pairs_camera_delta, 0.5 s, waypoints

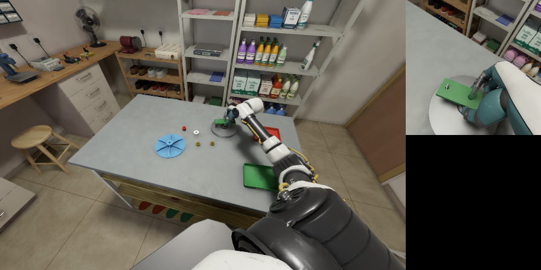R 132 -80 847, -38 65 66, -4 -73 69, 19, tips 15 24 124, 15 71 125, 7 45 62, -10 43 56, -22 42 51. Base. Head -33 45. Camera 1460, 1 -69 -73

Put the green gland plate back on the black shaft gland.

position x=+0 y=-7 z=-7 rotation rx=-0.1 ry=+0.1 rz=+0.4 grip=+12 thumb thumb_x=+0 thumb_y=-9 thumb_z=+0 index index_x=+0 index_y=+8 index_z=+0 middle middle_x=+0 middle_y=-1 middle_z=+6 ring ring_x=+0 ring_y=-2 ring_z=+5 little little_x=+0 little_y=-3 little_z=+4 | base forward=+0 left=+0 turn_left=+0.0
